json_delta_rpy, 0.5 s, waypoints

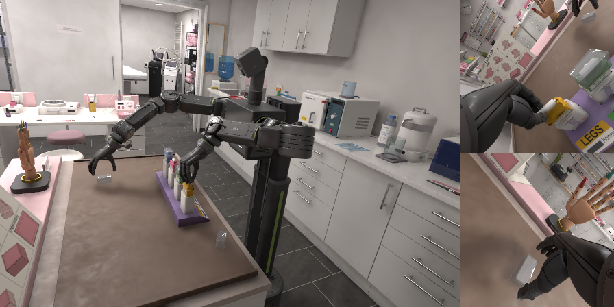R 689 -130 905, 0 0 -100, 98 22 0, 75, tips 12 -5 104, 18 83 105, 3 83 105, -10 84 103, -23 80 90. L 417 241 1018, 0 15 -99, -100 3 1, 7, tips 13 -29 105, 17 -49 106, 3 -49 106, -11 -41 102, -24 -42 92. Base. Camera 681 1060 1452, -42 -84 -35, -90 41 10

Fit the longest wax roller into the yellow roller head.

{"right": {"position": {"x": 0.0, "y": -0.1, "z": -0.1}, "thumb": {"thumb_x": 0.1, "thumb_y": 0.1, "thumb_z": 0.0}, "index": {"index_x": 0.0, "index_y": 0.2, "index_z": 0.0}, "middle": {"middle_x": 0.0, "middle_y": 0.2, "middle_z": 0.0}, "ring": {"ring_x": 0.0, "ring_y": 0.2, "ring_z": 0.0}, "little": {"little_x": -0.7, "little_y": 2.9, "little_z": -1.5}}, "left": {"position": {"x": 0.1, "y": -4.0, "z": -3.0}, "rotation": {"roll": -4.4, "pitch": -0.3, "yaw": 0.0}, "grip": 0.00, "thumb": {"thumb_x": 1.0, "thumb_y": -15.5, "thumb_z": -5.7}, "index": {"index_x": -0.4, "index_y": 10.7, "index_z": -3.8}, "middle": {"middle_x": 0.4, "middle_y": 5.5, "middle_z": -2.6}, "ring": {"ring_x": 0.0, "ring_y": -0.6, "ring_z": 0.0}, "little": {"little_x": 0.1, "little_y": 0.0, "little_z": 0.0}}}
